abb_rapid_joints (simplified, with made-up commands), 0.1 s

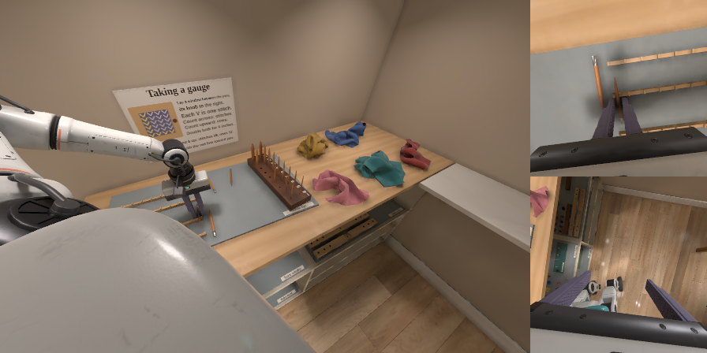R joints 6 114 34 134 -50 91 -109, 274 -280 331, 15 4 -99, -29 -95 -8, 128. L joints 43 106 -75 118 -94 58 -98, 260 500 24, 0 0 -100, -92 40 0, 18. Torso joints 388. Base. Head 42 41. Camera 132 57 545, 56 51 -66, 67 -74 0
T_ROB_R: MoveAbsJ [6.2,114.3,33.8,134.3,-50.0,91.4,-109.1], v10, fine, tool0;
T_ROB_R: g_MoveTo 128.0;
T_ROB_L: MoveAbsJ [43.4,105.6,-74.8,117.8,-94.2,58.0,-98.4], v10, fine, tool0;
T_ROB_L: g_MoveTo 17.8;
Set_torso [387.7];
Set_base [0.0,0.0,0.0];
Set_head [42.4,41.2];

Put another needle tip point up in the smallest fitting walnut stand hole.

T_ROB_L: g_MoveTo 0.0;
Set_head [42.3,41.2];
